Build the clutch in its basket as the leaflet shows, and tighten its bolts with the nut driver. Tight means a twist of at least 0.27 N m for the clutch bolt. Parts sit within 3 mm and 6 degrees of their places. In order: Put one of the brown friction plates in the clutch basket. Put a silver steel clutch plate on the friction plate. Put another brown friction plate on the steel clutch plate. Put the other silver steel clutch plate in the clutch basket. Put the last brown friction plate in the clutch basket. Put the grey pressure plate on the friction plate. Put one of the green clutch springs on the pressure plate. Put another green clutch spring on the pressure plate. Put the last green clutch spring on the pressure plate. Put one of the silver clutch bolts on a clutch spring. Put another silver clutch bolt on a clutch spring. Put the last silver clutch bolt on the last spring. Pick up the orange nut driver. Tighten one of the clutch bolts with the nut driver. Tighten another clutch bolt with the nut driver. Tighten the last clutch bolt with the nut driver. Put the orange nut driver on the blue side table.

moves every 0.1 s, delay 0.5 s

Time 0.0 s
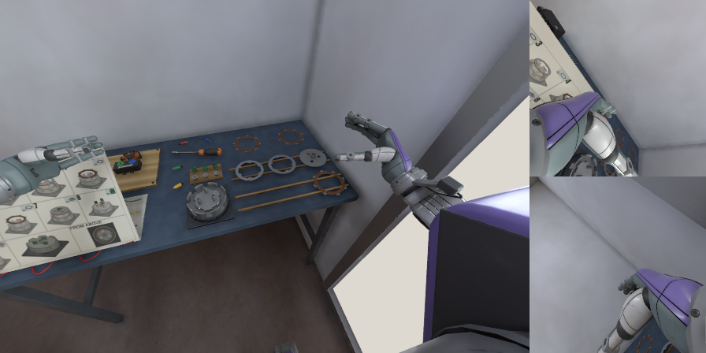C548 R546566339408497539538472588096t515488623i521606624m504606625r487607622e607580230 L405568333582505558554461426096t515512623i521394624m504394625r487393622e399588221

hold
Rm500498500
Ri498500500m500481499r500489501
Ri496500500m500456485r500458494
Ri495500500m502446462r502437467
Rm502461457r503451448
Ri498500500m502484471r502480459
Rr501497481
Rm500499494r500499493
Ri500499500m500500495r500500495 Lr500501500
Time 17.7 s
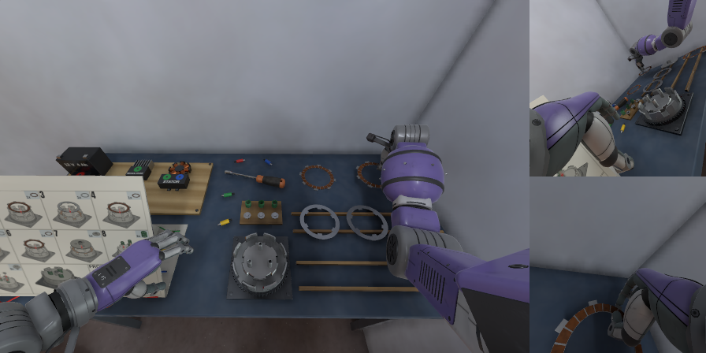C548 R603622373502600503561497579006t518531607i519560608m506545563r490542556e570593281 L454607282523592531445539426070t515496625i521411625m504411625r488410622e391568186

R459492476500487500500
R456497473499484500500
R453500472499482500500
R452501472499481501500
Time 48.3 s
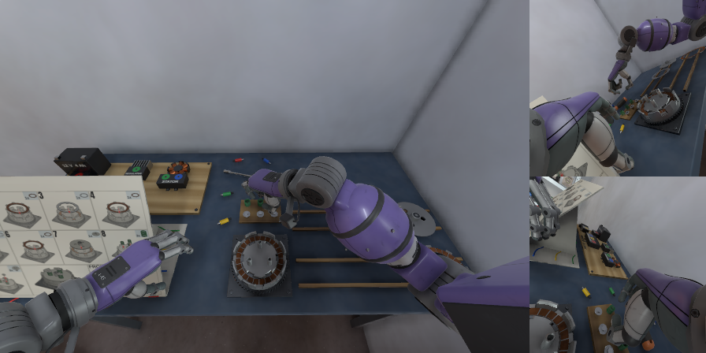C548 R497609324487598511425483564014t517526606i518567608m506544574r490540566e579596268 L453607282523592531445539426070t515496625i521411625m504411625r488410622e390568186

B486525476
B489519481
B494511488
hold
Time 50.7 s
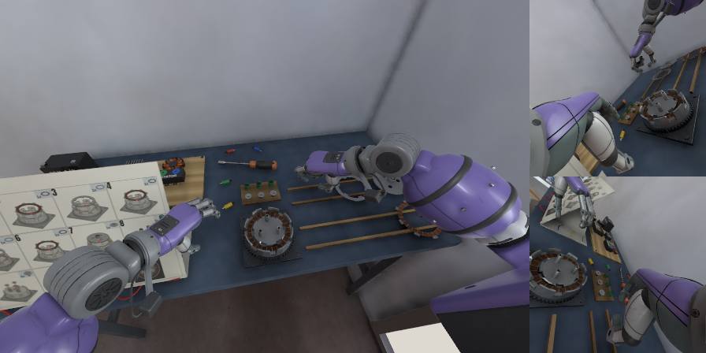C548 R539605338498597522411488545014t517526606i518567608m506544574r490540566e610571263 L466608304518592534456539419070t515496625i521411625m504411625r488410622e411596207

R554524520491492497500
R552525519491492497500
R544524516493493497500
R536524513495495497500
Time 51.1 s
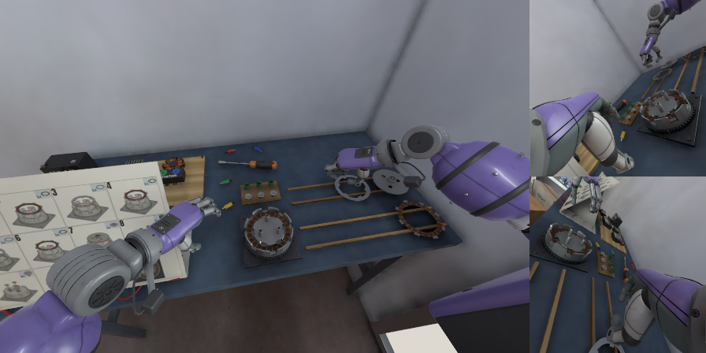C548 R563612346499599514407494535014t517526606i518567608m506544574r490540566e613566265 L466608304518592534456539419070t515496625i521411625m504411625r488410622e411596207

R521525507496497497500
R510523503
R503515501
hold
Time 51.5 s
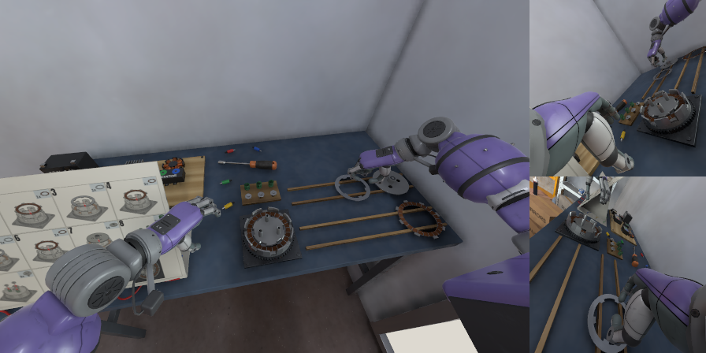C548 R583621353501600503403500525014t517526606i518567608m506544574r490540566e605568277 L466608304518592534456539419070t515496625i521411625m504411625r488410622e411596207

hold
hold
hold
hold
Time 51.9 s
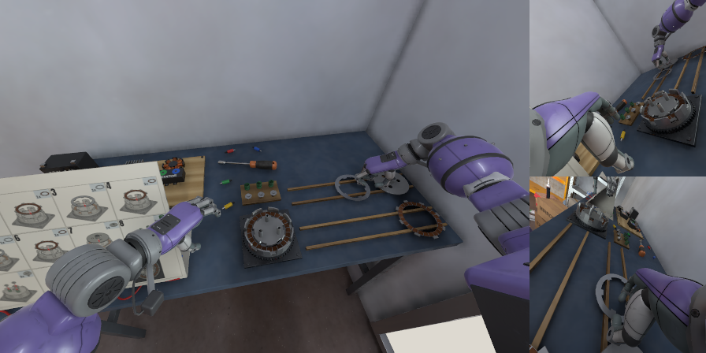C548 R590630355503600499402503522014t517526606i518567608m506544574r490540566e600569283 L466608304518592534456539419070t515496625i521411625m504411625r488410622e411596207

hold
R500500501
hold
R500500501
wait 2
R500505500500499500500
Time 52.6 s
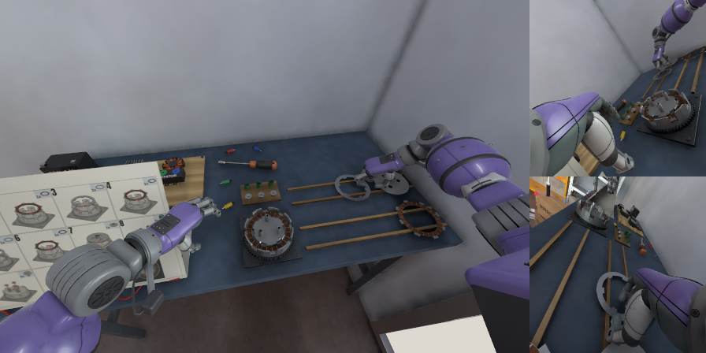C548 R589630355504600499403504522014t517526606i518567608m506544574r490540566e599569283 L466608304518592534456539419070t515496625i521411625m504411625r488410622e411596207

R500511500
R500513500500499500500
R500511501
R500507501
R500503500
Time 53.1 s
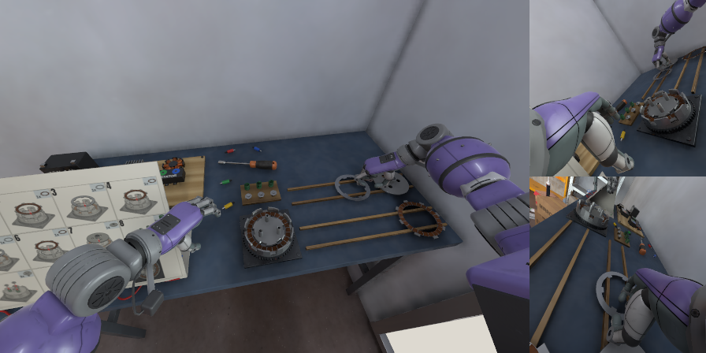C548 R590630355504600499403504522014t517526606i518567608m506544574r490540566e599569284 L466608304518592534456539419070t515496625i521411625m504411625r488410622e411596207

Rt500500501
hold
Rt501502501i500497500
Rt501505500i500495500
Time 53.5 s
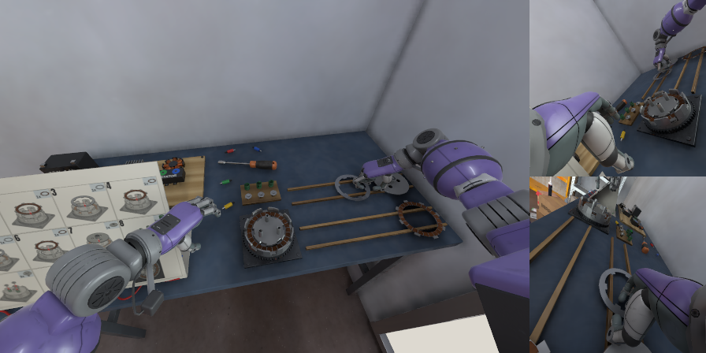C548 R590635355503600499402503521014t517526606i518567608m506544574r490540566e596570285 L466608304518592534456539419070t515496625i521411625m504411625r488410622e411596207

Ri500495500
Ri501495500
Ri500495500
Rt500502501i500495500
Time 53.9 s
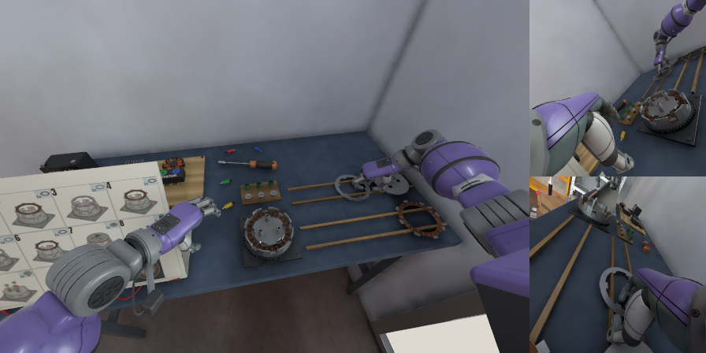C548 R590635355504600499402504521014t517527606i518567608m506544574r490540566e597570285 L466608304518592534456539419070t515496625i521411625m504411625r488410622e411596207

Rt500502501i500495500
Rt500499500i500499499
Rt501502499i501497498m500500499r500500499
Rt501503498m500500497r500500497
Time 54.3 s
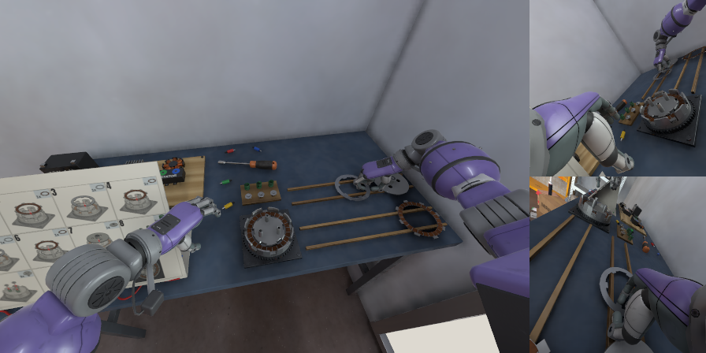C548 R590635355504600499402504521006t517531606i518560608m506544574r490540566e597570285 L466608304518592534456539419070t515496625i521411625m504411625r488410622e411596207

Rt501504499i501496499
Ri500496498m500500497r500500497
Rm500500497r500501498
Rm500500497r500501498
hold
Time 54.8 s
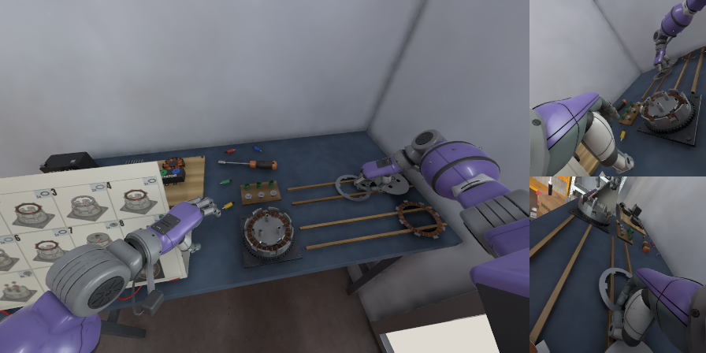C548 R590635355504600499402504521004t518532606i519558608m507544573r490540564e597570285 L466608304518592534456539419070t515496625i521411625m504411625r488410622e411596207

R500501500
R500497500
R500493500
R500489500m500500499r500500499
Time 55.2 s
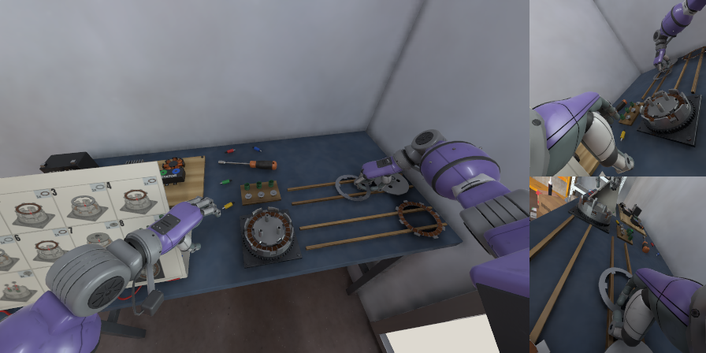C548 R590635355503600499402504521003t518533606i518559608m507544569r490541561e597570285 L466608304518592534456539419070t515496625i521411625m504411625r488410622e411596207

R499488499500500501500t500502498m500500498
R495486497499500502500i501496499r500501498
R490482495498500502500t500501499i501496498
R485477493497500503500
R480473490496500504500i501495497m500500499
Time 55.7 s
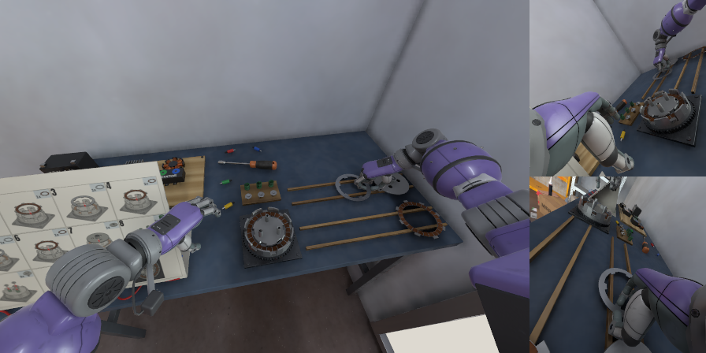C548 R590633355504600499402504521003t518533606i518559608m507544568r490541561e598569284 L466608304518592534456539419070t515496625i521411625m504411625r488410622e411596207

R477472488495500504500t500501500i501495497
R476473487495500504500t500502500i501494497
R473478486495498504500
R469484483496497503500t500504499m500500501
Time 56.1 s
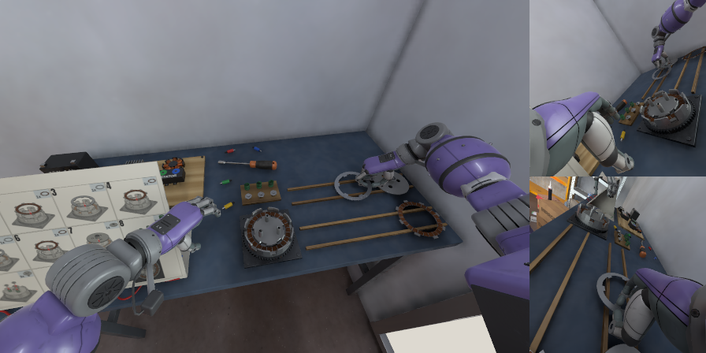C548 R587626354502600498402502521003t518534605i518559609m507544566r490542559e601568282 L466608304518592534456539419070t515496625i521411625m504411625r488410622e411596207

R461490480498495502500t500505498i500497499e505501491
R454495476499493501500t500505498i500497499m500501500
R452498474500491501500i501496499m500501499r500500499
R451500474500491501500t500504499i501495498m500500498
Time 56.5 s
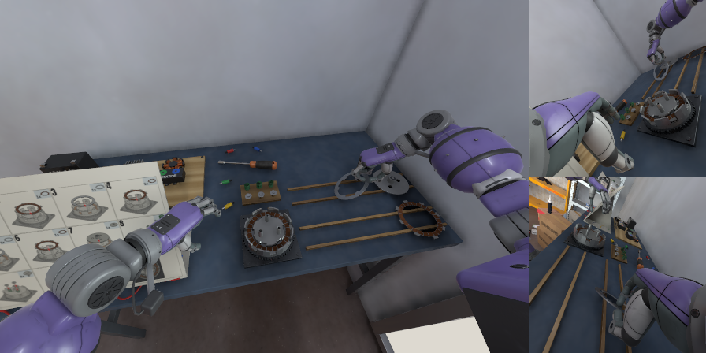C548 R577615349497600491402498521000t518534606i519555607m507544565r490542558e604567279 L466608304518592534456539419070t515496625i521411625m504411625r488410622e411596207

R451501473500491501500t500505499i501495498m500500498r500501498
R451501474500491501500t500505498i500495498
R452501475499491501500t501505498i501495498
R450500474499491500500t501505498m500500499
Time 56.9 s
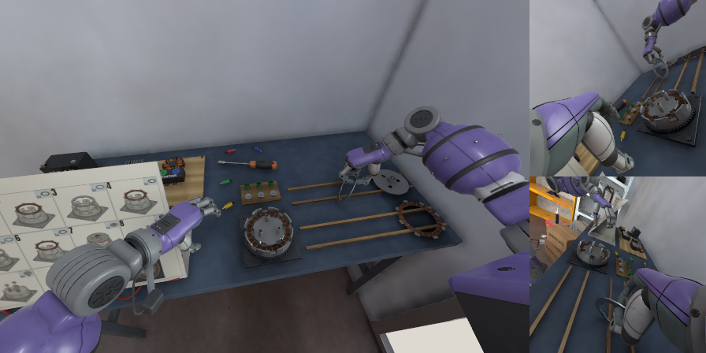C548 R560612340496599488401497513000t518538604i519553607m507545566r490542558e605569275 L466608304518592534456539419070t515496625i521411625m504411625r488410622e411596207

R451500474500492500500t501506498i501494497
R454500476500492501500
R463501481500493501500
R473500486500495500500t501503499i501496498r500500499
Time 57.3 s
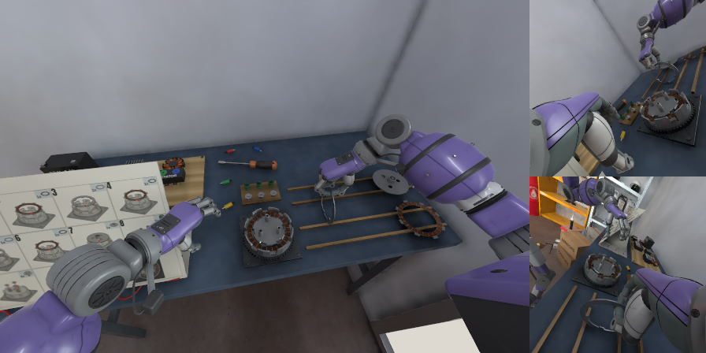C548 R540612329497599488400497500000t517539605i519551607m507545564r490543556e601574276 L466608304518592534456539419070t515496625i521411625m504411625r488410622e411596207

R486500492t501501500i500497499m500500501r500499500
R495500497m500500502r500499501
R500500500500500501500t501502499i501497498r500499502
R500500500m500500502
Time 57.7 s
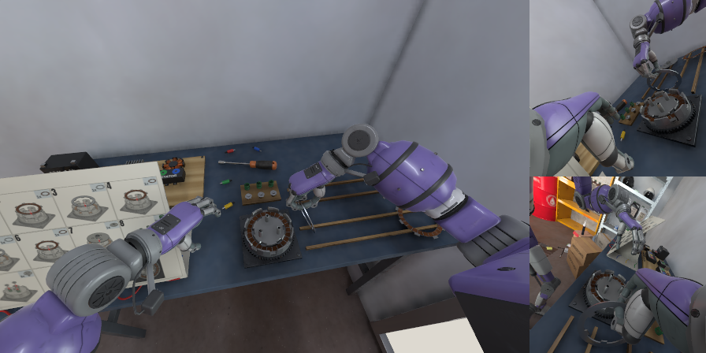C548 R521612319498599487401496488000t517540605i519551608m507545563r490543556e593580279 L466608304518592534456539419070t515496625i521411625m504411625r488410622e411596207

hold
hold
R503495501
R506491501
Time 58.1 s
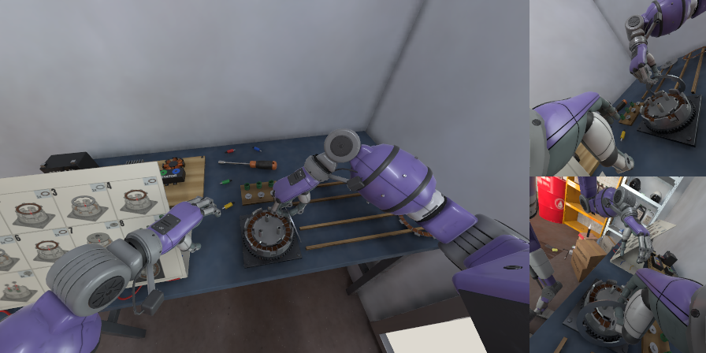C548 R515612316499599488401497485000t517539606i519552609m507545564r490542557e591581280 L466608304518592534456539419070t515496625i521411625m504411625r488410622e411596207

R507489502
R507489501
R508490501
R510491501499501502500
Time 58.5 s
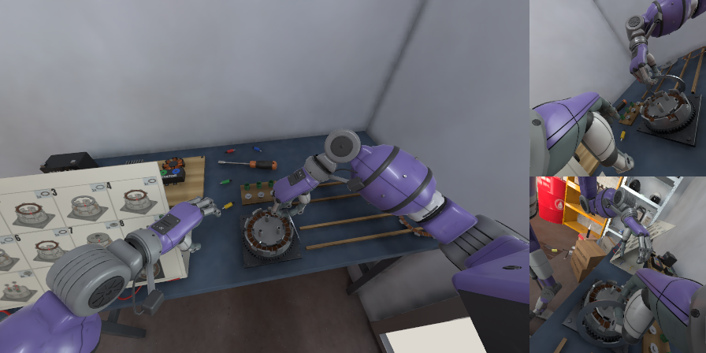C548 R515612316498599488401496484000t518539606i520552608m507545566r490542558e592581280 L466608304518592534456539419070t515496625i521411625m504411625r488410622e411596207

R515493500498501506500
R519496498498502510500t501503499i500496498
R521499497497502512500t501504498i500496497m500500499
R521500498497503512500t502505498i501495497m500500498r500501499
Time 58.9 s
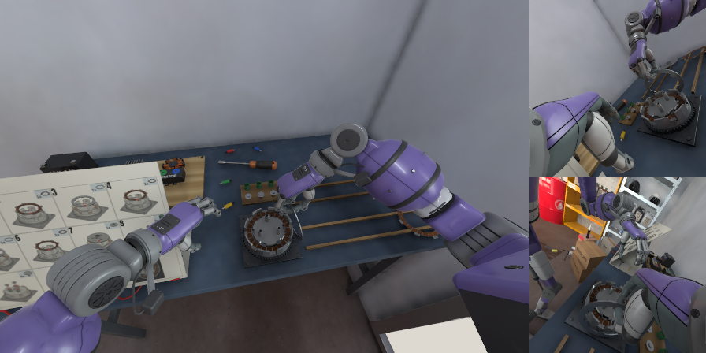C548 R518608316498599488401496484000t518539606i520551608m507545566r490542558e594578280 L466608304518592534456539419070t515496625i521411625m504411625r488410622e411596207

R520501498497503512500i501495496
R520501498497503513500t501506497i501494496r500501499
R520501497497502513500m500500499r500500499
R520501497497502512500t501506497
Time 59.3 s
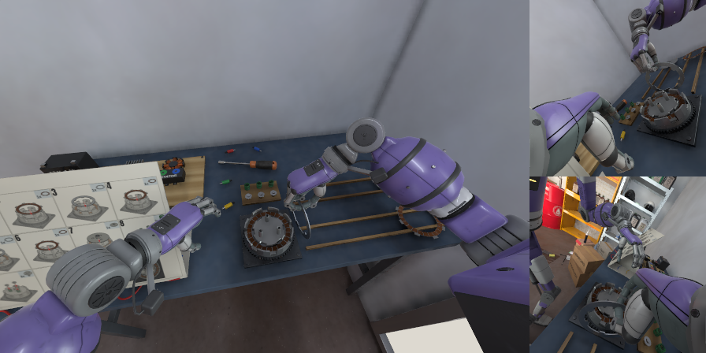C548 R524605316488598486402486487000t518539606i519551608m507545566r490542558e601577274 L466608304519592534456539419070t515496625i521411625m504411625r488410622e411596207

R521502497497503512500
R519502498498503512500
R515505498498502509500
R509508498498501505500
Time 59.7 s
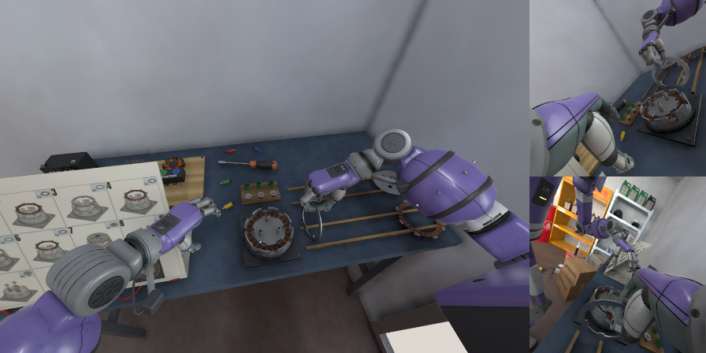C548 R532605315470594482406468492000t518539606i519551608m507545564r490543557e606577265 L466608304519592534456539419070t515496625i521411625m504411625r488410622e411596207

R504506499499500502500
R501502500
hold
hold
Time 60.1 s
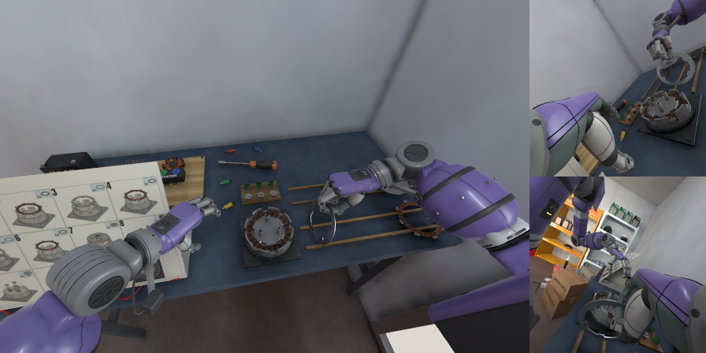C548 R540606314453586481412452497000t518539605i519551608m507545563r490543556e607578259 L466608304519592534456539419070t515496625i521411625m504411625r488410622e411596207

hold
R500504501t501505498
R500508501t501504498i501495497
R500509501t501503499i501496498
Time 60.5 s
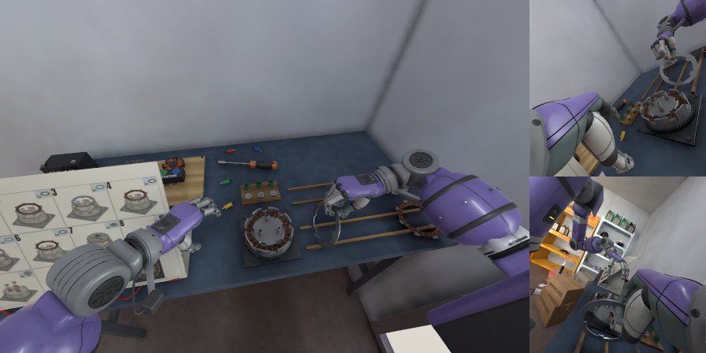C548 R541607313450585480414449497000t518539605i519551608m507545563r490543556e607579258 L466608304518592534456539419070t515496625i521411625m504411625r488410622e411596207

R501508500
R503506501
R506505501501500499500t501503499m500500501r500500501
R509504502501500498500
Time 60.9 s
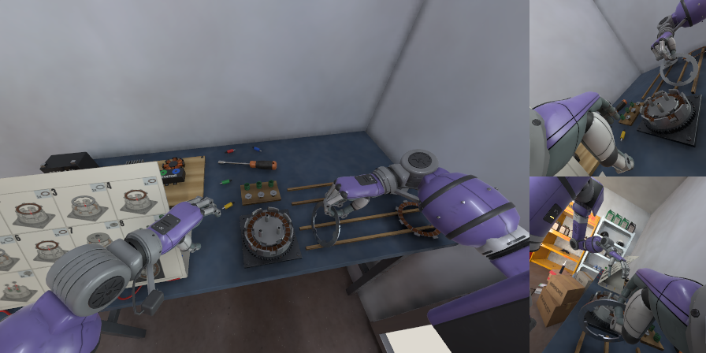C548 R541609314451585480414449497000t518539605i519551608m507545563r490543556e606580258 L466608304518592534456539419070t515496625i521411625m504411625r488410622e411596207

R512505502501499496500m500500502
R513507502502499495500i500497498r500499501
R514508502502499495500
R513509502502499495500
